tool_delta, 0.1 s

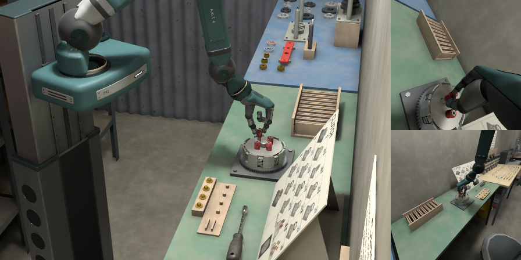R 171 931 1600, 2 100 -8, 98 0 22, 4, tips 15 33 125, 15 61 126, 7 45 64. Base. Camera 1041, -1 50 86, 100 2 0

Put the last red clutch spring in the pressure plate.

R501500512500500500496t501508498i501492498m500500500 B500500500
